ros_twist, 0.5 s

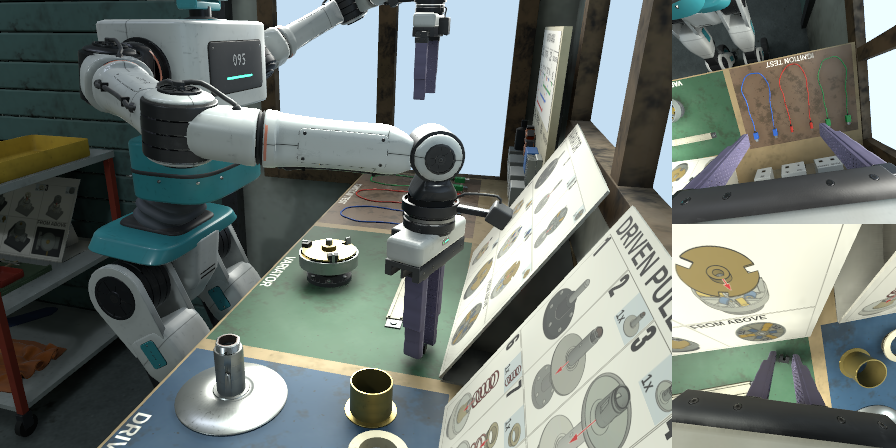R 584 -330 820, 0 0 -100, -29 -96 0, 29. L 460 300 1081, 0 0 -100, 0 100 0, 128. Base. Camera 680 -951 1217, -31 89 -35, 94 33 0

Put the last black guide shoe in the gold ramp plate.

right_twist: {linear: {x: -0.002, y: 0.002, z: 0.010}, angular: {x: 0.00, y: 0.00, z: -0.01}}
right_gripper: {position: 0.000}
left_twist: {linear: {x: 0.000, y: 0.000, z: 0.000}, angular: {x: 0.00, y: 0.00, z: 0.00}}
left_gripper: {position: 0.128}
cmd_vel: {linear: {x: 0.000, y: 0.000}, angular: {z: 0.000}}
